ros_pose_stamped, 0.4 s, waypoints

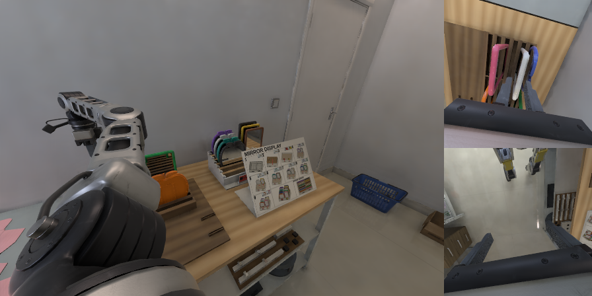R 323 -110 405, 0 0 -100, 0 100 0, 110. L -17 771 287, 0 0 -100, 11 99 0, 26. Base. Head 55 25. Camera 93 76 563, 52 74 -42, 82 -57 0
right_pose: {position: {x: 0.3233, y: -0.1096, z: 0.4046}, orientation: {x: 0.000, y: 1.000, z: 0.001, w: 0.000}}
right_gripper: {position: 0.1100}
left_pose: {position: {x: -0.0167, y: 0.7714, z: 0.2870}, orientation: {x: 0.054, y: 0.999, z: -0.002, w: 0.000}}
left_gripper: {position: 0.0260}
base: {forward: 0.0000, left: 0.0000, turn_left: 0.000}
head: {pan: 0.961, tilt: 0.436}

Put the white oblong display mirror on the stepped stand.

left_pose: {position: {x: -0.0003, y: 0.7784, z: 0.2323}, orientation: {x: 0.054, y: 0.999, z: -0.002, w: 0.000}}
